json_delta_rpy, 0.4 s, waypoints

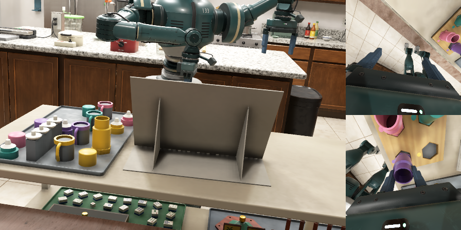R 390 -87 140, 0 -1 -100, 89 -46 0, 44. L 372 282 310, 0 0 -100, 0 -100 0, 110. Base. Camera 1753 -590 494, -91 30 -29, 29 95 8

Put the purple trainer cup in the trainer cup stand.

{"right": {"position": {"x": -0.4, "y": -1.8, "z": -8.5}, "rotation": {"roll": 0.2, "pitch": -0.4, "yaw": -1.0}, "grip": 0.31}, "left": {"position": {"x": 0.0, "y": 0.1, "z": -0.1}}, "base": {"forward": -0.2, "left": 0.1, "turn_left": 0.0}}
